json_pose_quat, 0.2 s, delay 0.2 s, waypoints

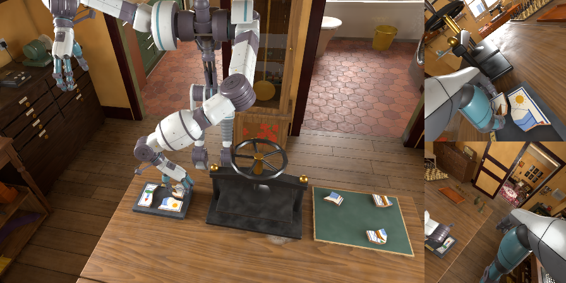R 561 -409 580, 0 0 -100, 100 0 0, 119, tips 21 -14 152, 30 130 154, 6 130 155. L 665 -66 67, 0 3 -100, -10 -99 -3, 49, tips 22 -23 153, 30 -92 154, 6 -93 155. Base. Camera 1468 242 1098, -73 -13 -67, -12 99 -6
{"right": {"position": [0.561, -0.409, 0.580], "rotation": [0.001, -0.707, -0.708, 0.000], "gripper": 0.119, "thumb": [0.021, -0.014, 0.152], "index": [0.030, 0.130, 0.154], "middle": [0.006, 0.130, 0.155]}, "left": {"position": [0.665, -0.066, 0.067], "rotation": [0.014, -0.999, 0.049, 0.002], "gripper": 0.049, "thumb": [0.022, -0.023, 0.153], "index": [0.030, -0.092, 0.154], "middle": [0.006, -0.093, 0.155]}, "base": [0.000, 0.000, 0.000]}

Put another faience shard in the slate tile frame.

{"right": {"position": [0.560, -0.408, 0.580], "rotation": [0.000, -0.707, -0.707, 0.000]}, "left": {"position": [0.667, -0.067, 0.065], "rotation": [0.011, -0.999, 0.052, -0.003], "gripper": 0.035, "thumb": [0.023, -0.033, 0.152], "index": [0.030, -0.085, 0.153], "middle": [0.006, -0.089, 0.154]}, "base": [0.000, -0.001, 0.000]}
